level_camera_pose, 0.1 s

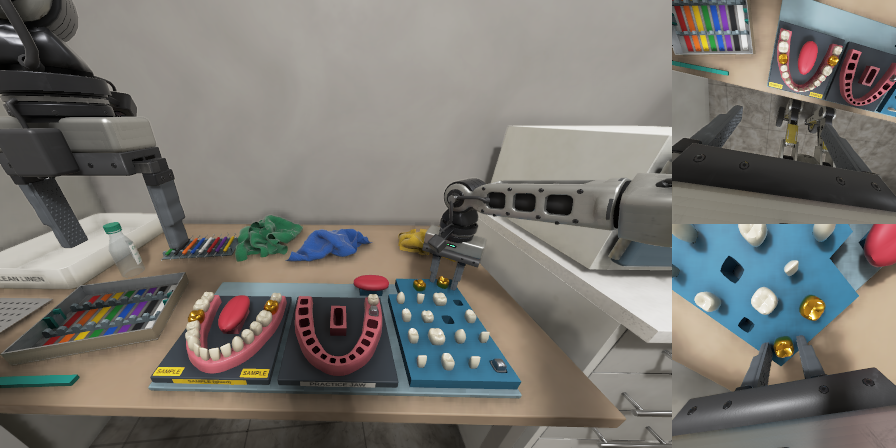R 254 348 419, 0 100 0, -81 0 59, 36. L -241 122 223, 0 100 0, 100 0 -1, 110. Base. Camera 395, 0 43 90, 100 0 0
R563587355500600500419500559036 L440530306500600500600500499110 B500500500

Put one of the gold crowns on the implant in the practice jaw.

R563587355500600500419500559000
